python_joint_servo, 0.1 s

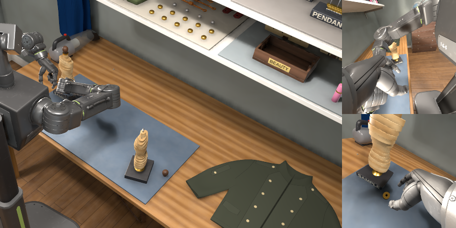R joints 74 11 -108 95 29 -65 118, 498 85 121, 2 30 -95, 100 -9 -1, 28, tips 12 12 104, 13 67 105, 5 37 62, -8 34 56, -18 33 50. L joints 67 46 -58 133 108 -70 17, 292 32 369, -47 -14 -87, -27 96 -1, 25, tips 13 -14 104, 13 -65 105, 5 -37 62, -8 -34 55, -18 -33 50. Torso joints 803. Base. Camera -728 -980 1596, 67 27 -70, 47 -87 11
right.servo_j([1.298, 0.197, -1.891, 1.659, 0.505, -1.127, 2.052])
right.gripper.move(0.028)
right.move_thumb(0.012, 0.012, 0.104)
right.move_index(0.013, 0.067, 0.105)
right.move_middle(0.005, 0.037, 0.062)
right.move_ring(-0.008, 0.034, 0.056)
right.move_little(-0.018, 0.033, 0.050)
left.servo_j([1.177, 0.809, -1.004, 2.318, 1.887, -1.216, 0.303])
left.gripper.move(0.025)
left.move_thumb(0.013, -0.014, 0.104)
left.move_index(0.013, -0.065, 0.105)
left.move_middle(0.005, -0.037, 0.062)
left.move_ring(-0.008, -0.034, 0.055)
left.move_little(-0.018, -0.033, 0.050)
torso.move(0.803)
base.move(0.000, 0.000, 0.000)

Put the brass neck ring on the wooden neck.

right.servo_j([1.215, 0.105, -1.886, 1.557, 0.468, -1.284, 2.188])
right.move_thumb(0.013, 0.012, 0.104)
right.move_little(-0.018, 0.033, 0.049)
left.servo_j([1.176, 0.809, -1.005, 2.318, 1.886, -1.215, 0.303])
left.gripper.move(0.024)
left.move_thumb(0.013, -0.013, 0.104)
left.move_little(-0.018, -0.033, 0.049)
